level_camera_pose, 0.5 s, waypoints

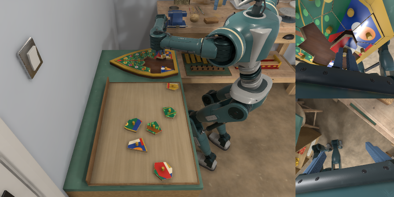R 494 512 1410, 0 100 0, 69 0 72, 110. L 97 729 1169, 7 96 -27, 96 1 27, 11. Base. Camera 801, 0 71 71, 100 0 0
R624628603500600500569500572110 L524682542507596473596501527011 B500500500

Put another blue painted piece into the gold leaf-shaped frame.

R623628602 L524684542506596474597501526000
